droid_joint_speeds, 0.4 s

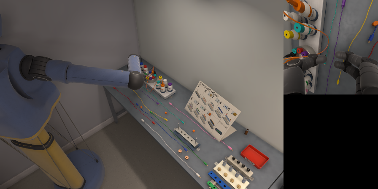R joints 32 76 -50 102 -63 -30 -42, 647 -661 141, 26 -17 -95, -80 52 -31, 20, tips 0 -22 159, 15 20 160, -15 20 160. Torso joints 925. Base. Camera -709 -1126 1402, 67 24 -70, 23 -97 -10

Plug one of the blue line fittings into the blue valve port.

[-0.28, 0.20, -0.02, 0.06, 0.07, 0.53, 0.55, 0.87, 0.000, 0.000, 0.000, 0.000, 0.000, 0.000, 0.000, 0.000, 0.000, 0.000, 0.000, 0.000, 0.000]
